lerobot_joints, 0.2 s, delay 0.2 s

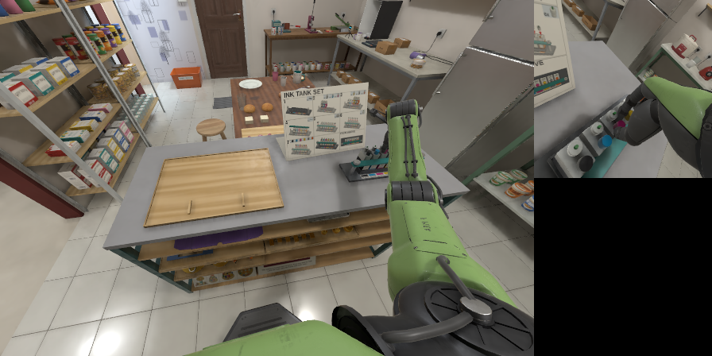R joints 51 41 54 -84 43, 582 -613 119, 1 0 -100, 33 -94 1, 1, tips 15 34 124, 23 56 125, 7 44 66, -10 41 58. Torso joints 691. Base. Camera 126 -17 584, 65 -14 -75, -21 -98 0
{"j1.pos": 51.3, "j2.pos": 41.2, "j3.pos": 54.0, "j4.pos": -83.6, "j5.pos": 43.1, "grip.pos": 1, "thumb_x.pos": 15.4, "thumb_y.pos": 34.4, "thumb_z.pos": 123.9, "index_x.pos": 22.6, "index_y.pos": 56.3, "index_z.pos": 125.3, "middle_x.pos": 6.7, "middle_y.pos": 43.6, "middle_z.pos": 66.2, "ring_x.pos": -10.0, "ring_y.pos": 41.3, "ring_z.pos": 58.2, "t1.pos": 691.2, "forward.pos": 0.0, "left.pos": 0.0, "turn_left.pos": 0.0}

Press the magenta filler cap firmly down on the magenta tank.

{"j1.pos": 51.1, "j2.pos": 41.0, "j3.pos": 52.0, "j4.pos": -82.0, "j5.pos": 43.8, "grip.pos": 0, "thumb_x.pos": 18.8, "thumb_y.pos": 56.2, "thumb_z.pos": 115.2, "index_x.pos": 20.0, "index_y.pos": 35.2, "index_z.pos": 115.4, "middle_x.pos": 6.7, "middle_y.pos": 44.2, "middle_z.pos": 63.2, "ring_x.pos": -10.0, "ring_y.pos": 42.5, "ring_z.pos": 55.8, "t1.pos": 690.9, "forward.pos": 0.0, "left.pos": 0.0, "turn_left.pos": 0.0}
